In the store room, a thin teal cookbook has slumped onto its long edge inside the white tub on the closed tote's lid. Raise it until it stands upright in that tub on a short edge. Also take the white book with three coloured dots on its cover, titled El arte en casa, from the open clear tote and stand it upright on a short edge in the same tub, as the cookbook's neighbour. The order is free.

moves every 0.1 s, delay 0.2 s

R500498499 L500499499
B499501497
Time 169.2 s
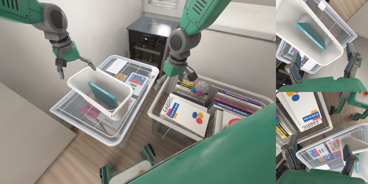C552 R536599331500600500409500460116e552466303 L433586338500600500408500460116e416489266

B496505489
B491509478
B486514467
B482519456
R499498498 B479523446
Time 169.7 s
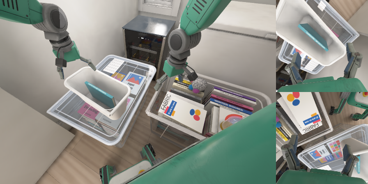C553 R536599331500600500409500460116e551466304 L433587338500600499408500460116e415489266

L498498498 B476527438
B474529432
B472532427
B471533423
B470535420
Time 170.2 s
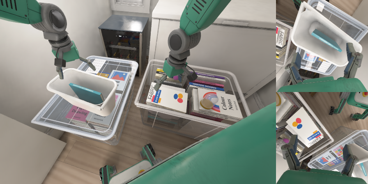C552 R535599331500600500409500460116e549466306 L433586338500600500408500460116e414489266

B469535419
B470534421
B471533424
B473531429
L500499499 B475528435
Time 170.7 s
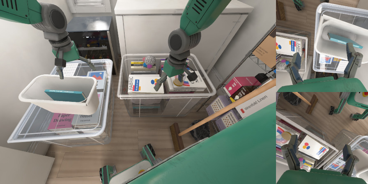C552 R536599331500600500409500460116e550466307 L433586338500600500408500460116e415489266

B478524443
B481520451
B485516461
B489512472
B493507483
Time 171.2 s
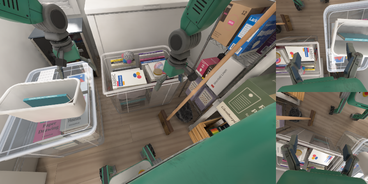C552 R536599331500600500409500460116e551466305 L433586338500600500408500460116e416489267

hold
hold
hold
hold
hold
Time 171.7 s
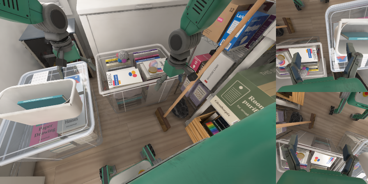C552 R536599331500600500409500460116e552466303 L433586338500600500408500460116e416489267

hold
L494500498501503500500
L487502497501507499492
L476504495502514498500
L465506494504520498484
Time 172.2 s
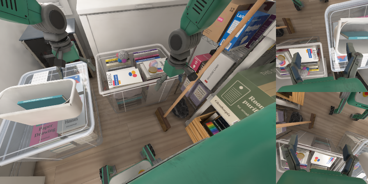C552 R536599331500600500409500460116e552466303 L432587338500600500407500463116e415489266

L456508492505524498500
L451509492505528498492
L449510491505530498500
L448511491505530497492e449524482
L449511491505529497500e451529481
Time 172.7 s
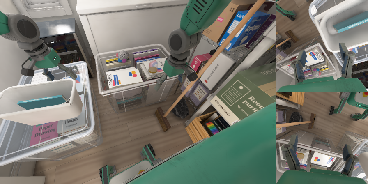C552 R536599331500600500409500460116e552466303 L411591335506600506400505504092e397492261

L448511492506529498492
L449510492506530498500
L449509491505530498492
L449510491505530498500
L450511491505530498493
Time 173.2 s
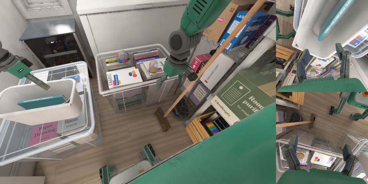C552 R536599331500600500409500460116e552466303 L384598331516598510418507556071e373505250

L450510491505530497500
L451510492505529497494
L456509493505527498500
L464507493505523499500
L474504495504517500500
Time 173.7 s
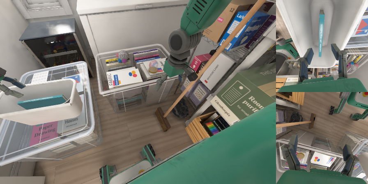C552 R536599331500600500409500460116e553466303 L357604327526596508459504591054e362522244

L484502497502510500500
L494499499501505500500
L499498499500502501497
L501498499500500501500
hold
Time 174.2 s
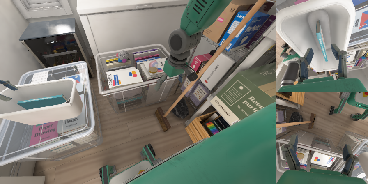C552 R536599331500600500409500460116e553466303 L346607325529595506480500598054e362531246

hold
hold
hold
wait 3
L502496499
L503496499
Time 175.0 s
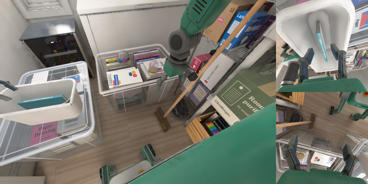C552 R536599331500600500409500460116e553466303 L346607325529596506480500598051e362531246

hold
hold
L501499499
L501505498
L501513498
L501525497
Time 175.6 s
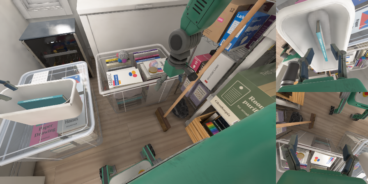C552 R536599331500600500409500460116e553466303 L346606325529596506480500598051e362530246

L501533497e502526506
L500535497
L500530498
L501520499
L502510499
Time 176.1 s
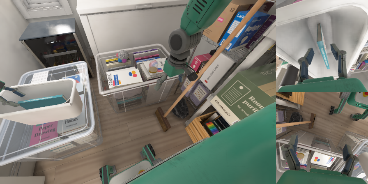C552 R536599331500600500409500460116e553466303 L346620324529596505480500598051e362539247

L502503499
hold
hold
L501498499500500500460
L501498499500500500460
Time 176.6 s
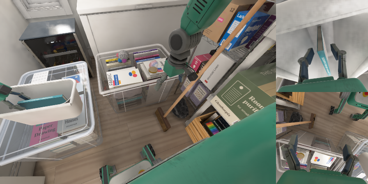C552 R536599331500600500409500460116e553466303 L346627324529596506480500598051e363543249

L501498500500500500460
hold
L501498499500500500460
L501498498500500500474
hold
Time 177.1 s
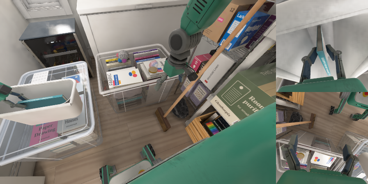C552 R536599331500600500409500460116e553466303 L346627324529596506480500598016e364543249

hold
L501497499500500501500
L502492499500500502500
L503484500499500505500
L505474502498500509500
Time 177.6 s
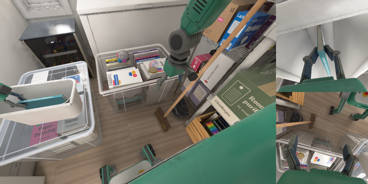C552 R536599331500600500409500460116e553466303 L346627324529596506480500598016e363543249

L508466503497500512500
L509463503497500515500
L511465503497500517500
L512470504496500517500e514472510
L513473504496500517500
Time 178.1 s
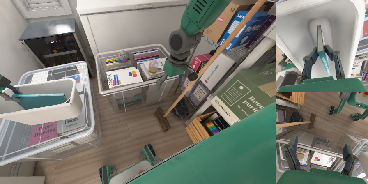C552 R536599331500600500409500460116e553466303 L349614325506600502480499598017e364527248

L513476504496500517500
L514478504496500517500
L514481504496500517500
L514483504496500517500
L515485504496500517500
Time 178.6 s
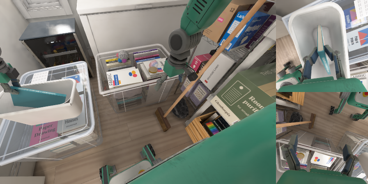C552 R536599331500600500409500460116e553466303 L355602328472596495480500598016e374512254

L516488505496500517500
L515491505497500518500
L515494504496500518500e531505522
L516497504496500517500
L516501504496500517500
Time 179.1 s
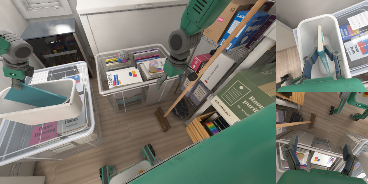C552 R536599331500600500409500460116e552466303 L362597331442581489480499598016e391505265

L515503504496500518500
L514505504496500518500
L514508504497500517500
L513510504497500517500
L512512503497500515500
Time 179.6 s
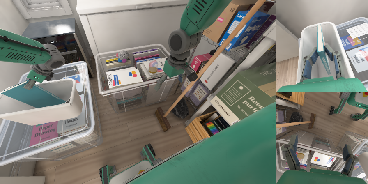C552 R536599331500600500409500460116e552466303 L370600333419556483480500598016e408513276

L510514502497500513500
L508514502498501511500
L506513501498501509500
L504509500499500506500
L503505499499500504500
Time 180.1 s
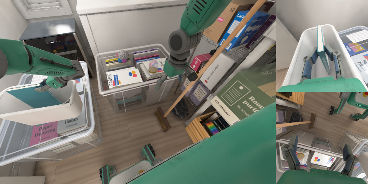C552 R536599331500600500409500460116e552466303 L375608335408534481480500598016e421529283

hold
L500498499500500502500
hold
hold
hold
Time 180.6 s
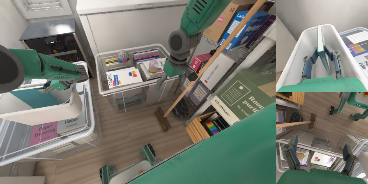C552 R536599331500600500409500460116e552466303 L376611335406530481480500598016e424536283

hold
L499498498
L498498498
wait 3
L500498498500500500529
hold
